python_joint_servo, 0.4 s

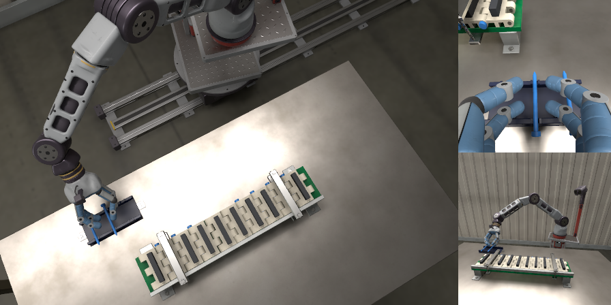R joints 56 51 73 56 53 -14, 852 -527 63, 69 17 -71, 23 -97 0, 28, tips 18 -22 146, 18 22 147, -18 22 146, -18 -22 147. Torso joints 386. Base. Camera 1058 -213 1091, -28 7 -96, 26 96 0
arm.servo_j([0.971, 0.894, 1.278, 0.983, 0.918, -0.241])
arm.gripper.move(0.028)
arm.move_thumb(0.018, -0.022, 0.146)
arm.move_index(0.018, 0.022, 0.147)
arm.move_middle(-0.018, 0.022, 0.146)
arm.move_ring(-0.018, -0.022, 0.147)
torso.move(0.386)
base.move(0.000, 0.000, 0.000)

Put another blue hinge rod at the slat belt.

arm.servo_j([0.970, 0.919, 1.281, 1.002, 0.901, -0.271])
arm.move_ring(-0.018, -0.023, 0.147)
